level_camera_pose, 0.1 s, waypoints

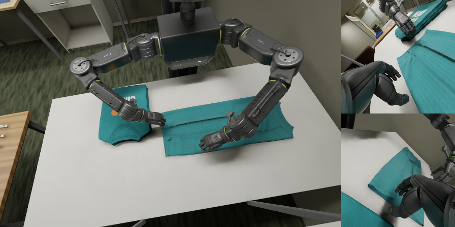R -134 747 328, 0 100 0, 100 0 10, 35, tips 13 15 104, 18 63 106, 3 64 105, -11 64 102, -23 65 92. L 121 713 197, 1 100 -2, 98 -1 19, 44, tips 13 -11 105, 18 -68 106, 3 -68 105, -10 -70 102, -23 -70 92. Base. Camera 815, -7 89 45, 100 8 0
R467687332500600500600500510035t500500500i500500500m500500500r500500500l500500500 L530678299501600498598499519044t500500500i500500500m500500500r500500500l500500500 B500500500

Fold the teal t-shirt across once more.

R468688337500600500599500512034t500501500i500501500r500498500l500499500 L515678299500600495598501520042t500499500i500502500m500502500r500502500l500502500
